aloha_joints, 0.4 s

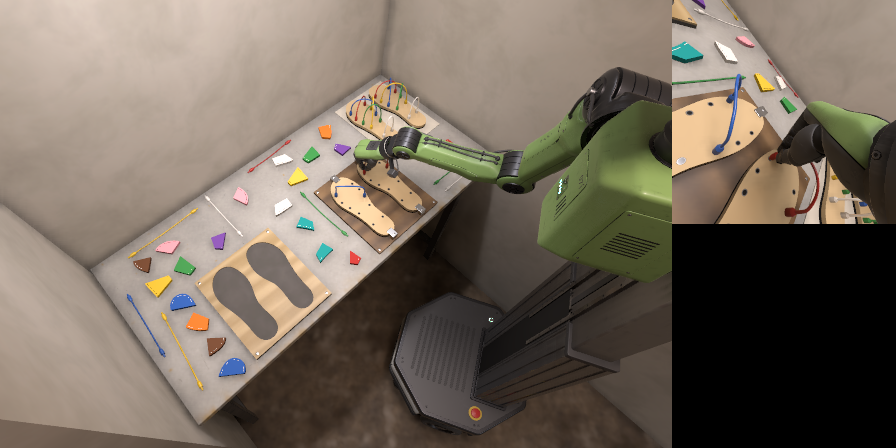R joints 7 13 86 -54 7, 534 -287 60, 3 -15 -99, 99 -12 5, 0, tips 13 41 125, 16 54 126, 7 44 67, -10 42 59. Torso joints 846. Base. Camera 366 495 1105, 15 -47 -87, -94 -33 1
[0.116, 0.231, 1.502, -0.942, 0.130, 0.00, 0.013, 0.041, 0.125, 0.016, 0.054, 0.126, 0.007, 0.044, 0.067, -0.010, 0.042, 0.059, 0.846, 0.000, 0.000, 0.000]

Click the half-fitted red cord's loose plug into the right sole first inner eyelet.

[0.118, 0.230, 1.490, -0.938, 0.140, 0.00, 0.016, 0.052, 0.122, 0.018, 0.042, 0.123, 0.007, 0.044, 0.066, -0.010, 0.042, 0.058, 0.846, 0.000, 0.000, 0.000]
